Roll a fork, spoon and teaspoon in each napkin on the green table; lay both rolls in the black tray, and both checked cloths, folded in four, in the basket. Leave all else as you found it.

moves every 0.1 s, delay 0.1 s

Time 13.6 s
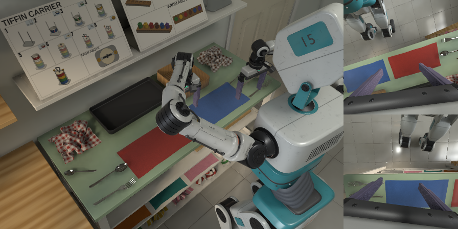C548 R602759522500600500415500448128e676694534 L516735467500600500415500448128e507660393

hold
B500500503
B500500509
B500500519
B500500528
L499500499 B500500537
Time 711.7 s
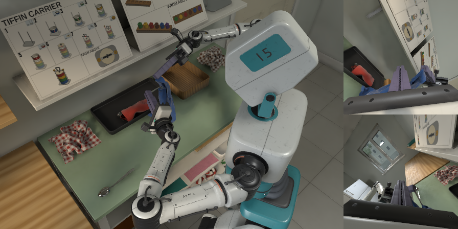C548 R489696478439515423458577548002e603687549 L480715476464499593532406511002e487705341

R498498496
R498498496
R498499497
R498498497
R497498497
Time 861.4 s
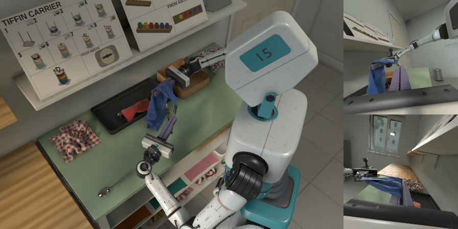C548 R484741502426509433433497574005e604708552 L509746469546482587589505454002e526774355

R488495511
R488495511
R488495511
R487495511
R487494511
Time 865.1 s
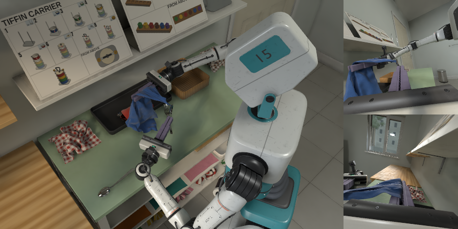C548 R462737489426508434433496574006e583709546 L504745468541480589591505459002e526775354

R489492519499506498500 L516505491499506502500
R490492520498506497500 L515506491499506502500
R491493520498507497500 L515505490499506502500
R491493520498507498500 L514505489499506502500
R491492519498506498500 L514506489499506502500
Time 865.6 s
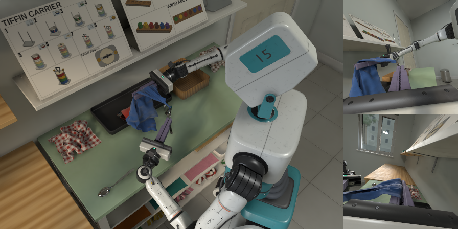C548 R462735492419508442441496581006e587710548 L503745466537480591593505463002e528776351

R491492519498506497500 L513506489500505502500
R492492520498506497500 L513506489500505502500
R492492520498506498500 L512506489499505502500
R492493520498507498500 L511506489499505501500
R493493519498507498500 L511506489499505501500
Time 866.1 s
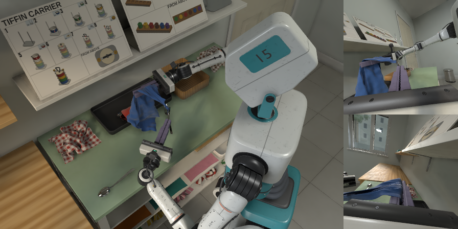C548 R463734493414508450449496586006e591713549 L502745464533480592594506467002e530776349

R494492518498506498500 L512506489499505501500
R494493518498506498500 L511507488499504502500
R494493518498506498500 L510507488499504502500
R494493518498506498500 L509507488499504501500
R495493518498506498500 L509507488499504501500
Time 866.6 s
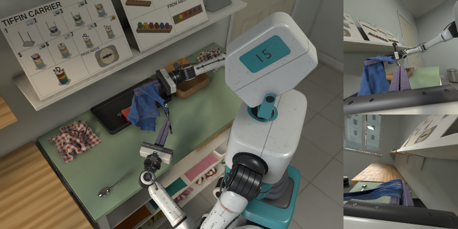C548 R464733495409508459458496591006e595720549 L501745462529480594596506471002e532776346

R496494517498506498500 L508507487499504502500
R496494516498506498500 L508507487499504502500
R496493516498506498500 L508508488499503501500
R496493516498505498500 L507507488499503501500
R496493516498505498500 L506507487498503501500
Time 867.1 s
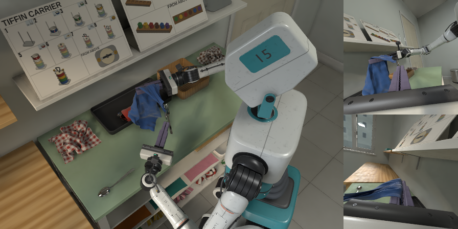C548 R465732496405508468468496595006e598727548 L500745460525480595597505475002e534776344

R497493516498506498500 L505508487498503501500
R497493517499506498500 L505508487499502501500
R497493517499506498500e502497500 L505508487499502502500e508497493
R498492517499506498500 L504508487499502502500
R499492515498505499500 L503507487499502501500
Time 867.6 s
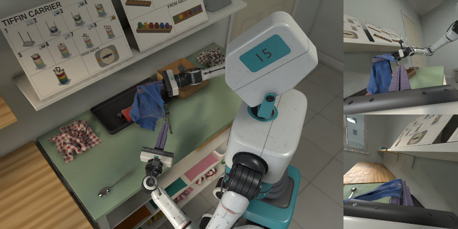C548 R467731497403509478477497597005e599732547 L499745458522480596598506479002e536776342

R498493515498506499500 L504507488498502501500
R498492515499506499500 L503507488498501501500
R499492515499506498500 L502507488499501501500
R499492515499506498500 L502507488499501501500
R499493515499506499500 L501507488499501501500
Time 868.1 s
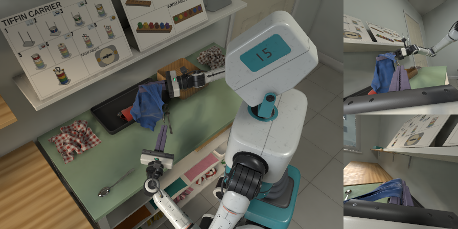C548 R469730498401509487487497599005e599736545 L498745456518480596598505483002e538776340

R499492515498506499500 L500508488499501501500
R500491515498506499500 L500508488498500501500
R500491515499506499500 L500507488498500501500
R500491514499506499500 L500507487499500501500
R500491514498506499500 L499508487499499501500
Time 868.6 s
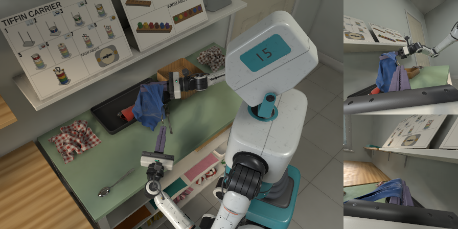C548 R471729498400509497497496600005e597738544 L497745454514480597599506487002e540776338

R501491514498506500500 L498508487498499500500
R501491514498506500500 L498508487498499500500
R501491514499506500500 L497508487499499500500
R501490513499506499500 L497508488499498500500
R502490513498506499500 L497508487498498500500
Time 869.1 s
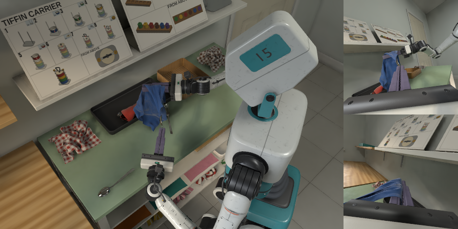C548 R473728498401509507506496600005e595741541 L496745452511480597599507490002e542776337

R502490512498506500500 L496508487498498500500
R500490513
R498491514498502500500
L498508491498499499500
hold
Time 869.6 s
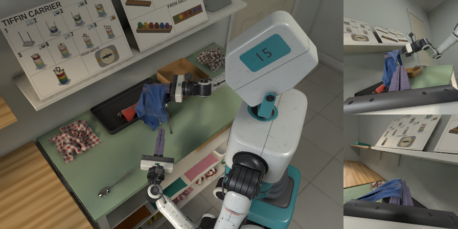C548 R474727497401509513512496599005e591743540 L495745450509480597599507492002e543775336

hold
hold
hold
hold
hold
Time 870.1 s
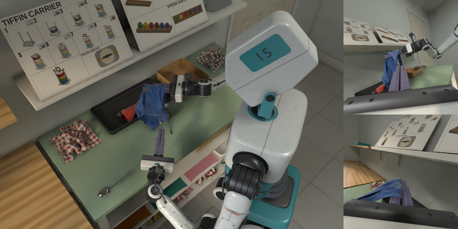C548 R474727497401509513512496599005e591743540 L495745450509480598599507492002e543775336

hold
hold
hold
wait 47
L497508491498498500500
R499491515498502500500 L496508491498497500500
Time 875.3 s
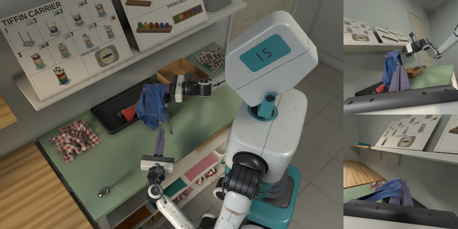C548 R474727497401509513512496599005e591743540 L495745450509480598599507493002e543775336

R499491515498503500500 L495509491498496499500
R499491515 L494509491498496499500
R500497504499500499500 L496503494500497500500
L497500500500497500500
R501500499499501500500 L496500501500497500500
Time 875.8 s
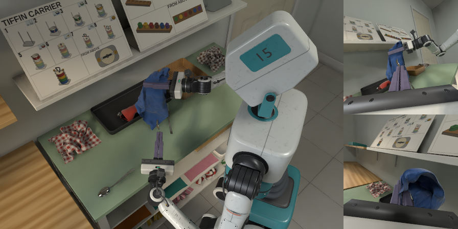C548 R474725501402510516516497599003e592741541 L493747448503481598600506499002e546775334

R502500500 L496499501500497500500
R501500500500502500500 L497500500500497500500
R501500501 L497500500500496500500
R501500500501502500500 L496500500500496500500
R501500501 L497499500500497500500
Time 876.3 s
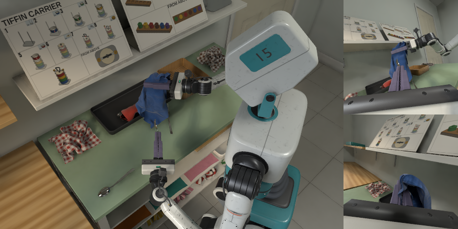C548 R475725501402510519518498598003e591742540 L491747448496481598600506505002e548775334

R501500500500501500500 L497500500501497500500
R501499500500502500500 L497500500500497500500
R501499500 L496500500500497500500
R501500500500501500500 L496500500500497500500
R501500500500501500500 L497500501500497500500
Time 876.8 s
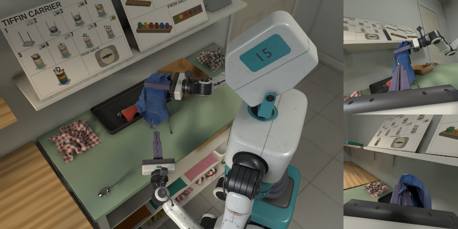C548 R475725502403510521521497598003e590743539 L489747448491481598599506511002e550776334

R501500500500502500500 L497500501500497500500
R501500499 L497500500500497500500
R502500499500502500500 L497500500500497500500
L497500500500497500500
R501500500500501500500 L497500500500497500500
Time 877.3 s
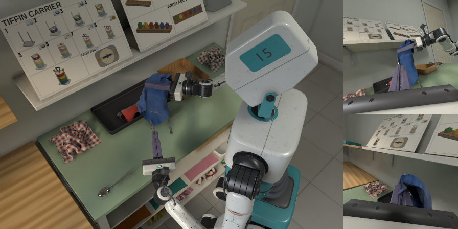C548 R476725501403510524524498597003e588743538 L487747448485481597598507516002e551776334

R501500500500501500500 L496500500500497500500
R501499499500502500500 L496500500500497500500
R501499499 L497499500500496500500
R501500499500502500500 L497499500500496500500
R501500500 L497500501501497500500
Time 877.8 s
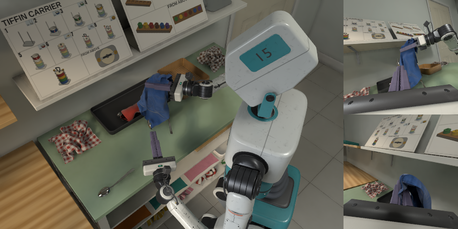C548 R476725501404510526526498596003e587744537 L485746448479481596597507523002e553776334

R501500500500502500500 L496500501501497500500
R501500499 L496500500500497500500
R501500498500501500500 L497500500499497500500
R501500499500502500500 L497501500500497500500
R501500499e498505496 L497500500500497500500
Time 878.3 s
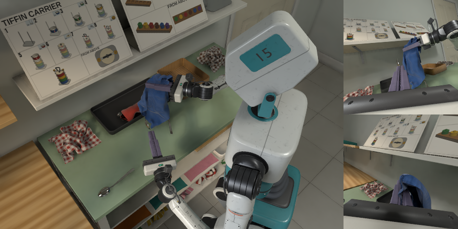C548 R477725501405510529529498596003e585745536 L483746449473481594596506528002e554777334

hold
R501499500
hold
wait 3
R500500501 L500500501
hold
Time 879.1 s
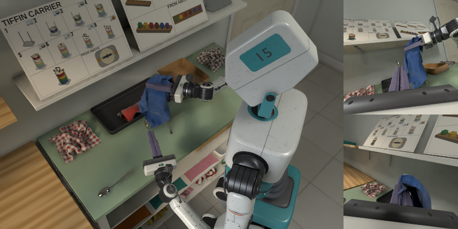C548 R477724500405509530530498595003e585746535 L483746449471481594595506530002e554776334

hold
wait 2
L496502500499500498500
L490504499498499496500
L482508497496498493500
L475510495495498489500
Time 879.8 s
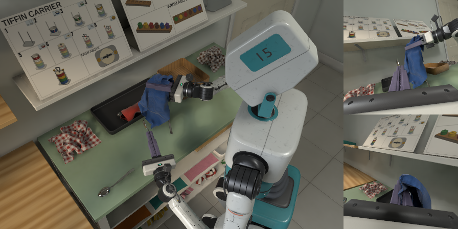C548 R477724501405509530530498595003e585746535 L481747449470483594595504531002e552776333

L469513494493498486500
L465515493492497485500
L463515492492497484500e468484493
L463515492492497484500
L463516492492496484500
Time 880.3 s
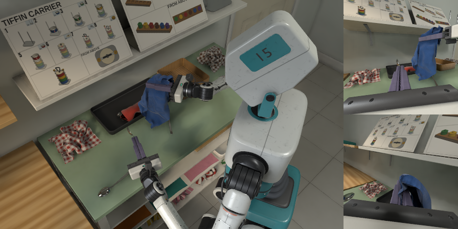C548 R477724500405510530530498595003e585746535 L464754446465504593592485535002e534766325

L465516492492496484500
L468517493492495484500
L471517495493494484500
L473517496494493484500
L475517497495492484500
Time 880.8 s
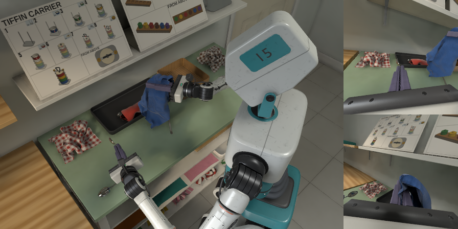C548 R477724500405510530530498595003e585746535 L445764442462529588581464546002e521762330

L477518498495492484500
L478518498495492485500
L480517499495493486500
L483516498495494487500
L487514499496495490500
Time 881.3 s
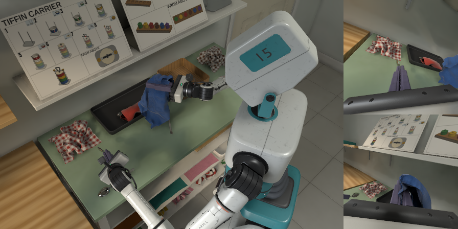C548 R477724500405510530530498595003e585746535 L432773441462548579560448561002e512760339

L490512500498496494500
L494511501499498497500
L497510501
L499508501
L500506500
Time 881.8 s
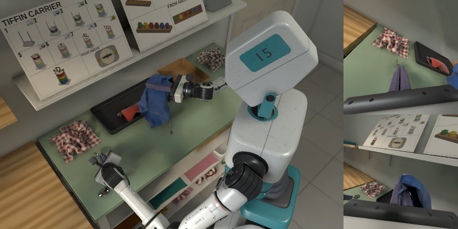C548 R477724500405510530530498595003e585746535 L427780441463556575551445566002e508759343

L500504500
L499503500
hold
hold
hold
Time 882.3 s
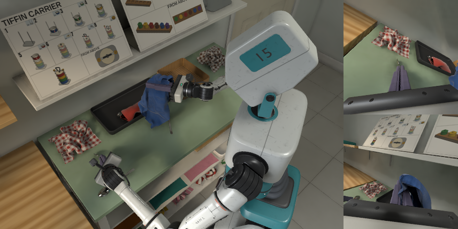C548 R477724500405509530530498595003e585746535 L427782441463556575551445566002e509759344

L500500500500500500510
L500500500500500500507
hold
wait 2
L500500500500500500505
hold
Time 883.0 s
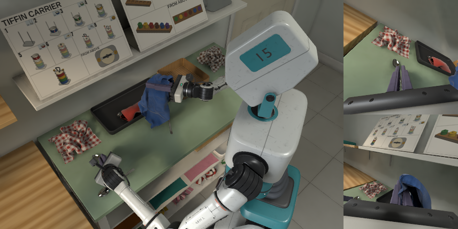C548 R477724500405509530530498595003e585746535 L427782441463556575551445566007e509759344

hold
hold
hold
L501500500500500500504
hold
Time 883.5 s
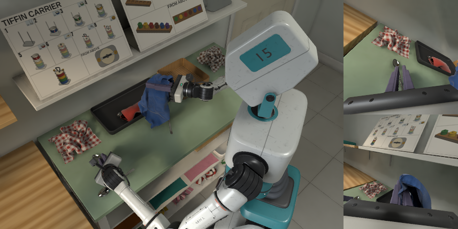C548 R477724500405509530530498595003e585746535 L427782441463556575551445566012e509759344

L500500500
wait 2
L500499500
L500498498
L500497497
L501496496500500500503
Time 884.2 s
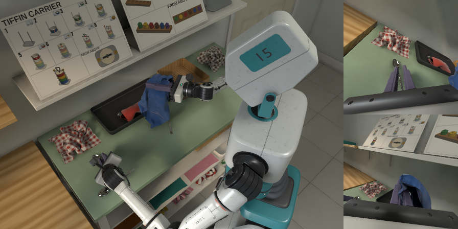C548 R477724500405509530530498595003e585746535 L427782441463555575551445566016e509759343

L501494494
L502492493500500500504
L504490493
L506488493
L508485492
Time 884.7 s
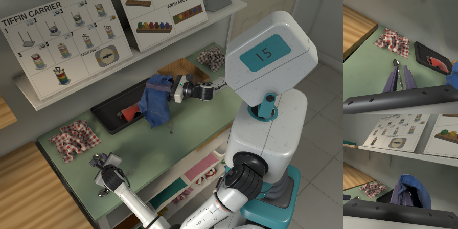C548 R477724500405509530530498595003e585746535 L428778438463555575551445566020e509758340

L510483492
L512482492
L514482492500500500503
L514481492
L513481492
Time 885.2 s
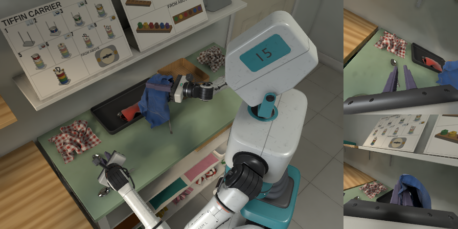C548 R477724500405509530530498595003e585746535 L434769433463555574551445566020e510755333

L511484493
L509487495
L507490497
L505493497
hold
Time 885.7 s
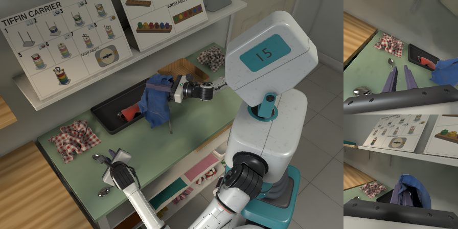C548 R477724501405509530530498595003e585746535 L440761430463555574551445566023e511753328

hold
hold
R500499500 L501499502500502501500
R500496499500498500500 L502498503501504502500
R501493498500496500500 L504498505502506504500
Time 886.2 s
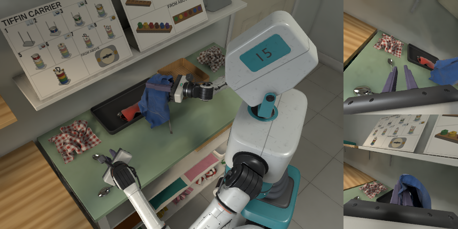C548 R477724500405510530530498595003e585746535 L441760430463555575552445566023e511752328

R502491497500495500500 L507497507502509505503
R502489496500494500500 L509495509503512507500
R502486494500493500500 L509494510504513508504e502506504
R503483494500492500500 L510495511504514508500
R504482493500490500500 L511494511503514509506
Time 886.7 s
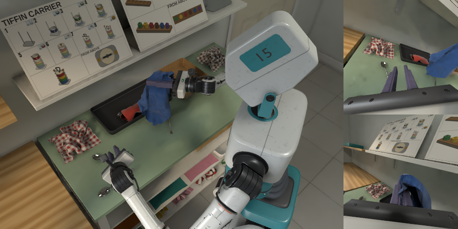C548 R478719498403509520520498598003e587742539 L445758434472548583568449552023e512754328

R504481493500490500500 L511494510503514509500
R504483494500490500500 L511494510504514509500
R505483494500490500500 L511495510504515509500
R506482493500490500500 L511495510503515509500
R507482493500491500500 L511495510503514509500
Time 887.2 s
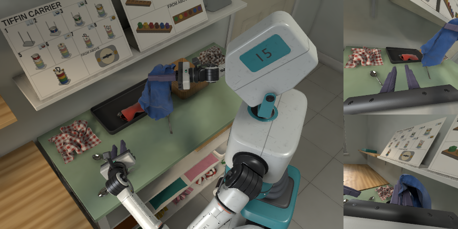C548 R481709495400510502502498600003e593733545 L451755439489538592587459527029e511756332

R507483493500491500500 L511495510504514509504
R508483493500491500500 L512495510504514508500
R509484494500491500500 L512495509503514509505
R509484494500491500500 L511496509503514509500
R509484494500491500500 L511495509503514509500
